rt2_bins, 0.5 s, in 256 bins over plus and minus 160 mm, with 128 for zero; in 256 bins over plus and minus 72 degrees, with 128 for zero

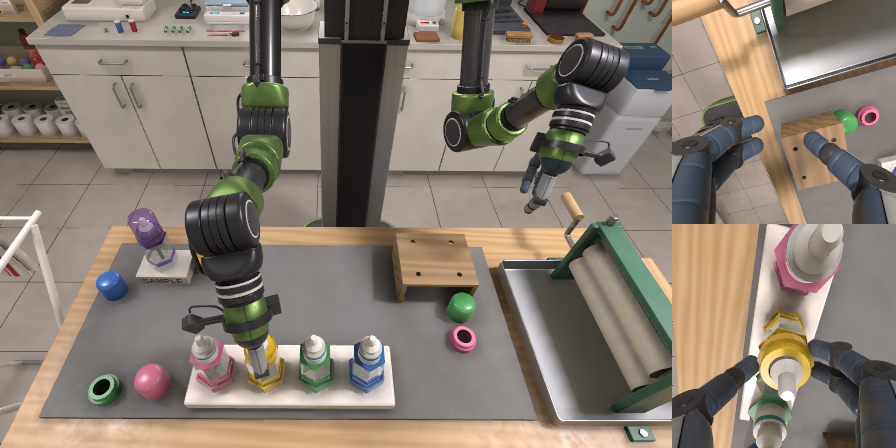R 738 -196 149, 0 0 -100, -95 -30 0, 44, tips 0 -31 145, 12 30 146, -12 30 146. L 473 298 234, 0 0 -100, 93 -36 0, 36, tips 0 27 145, 12 -27 147, -12 -26 147. Base. Camera 988 -83 734, -66 1 -75, 0 100 2

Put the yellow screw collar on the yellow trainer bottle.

0 128 128 128 128 128 168 153 128 113 131 128 141 130 128 142 130 128 128 128 128 128 128 181 128 128 128 128 128 128 128 128 128 128 128 128
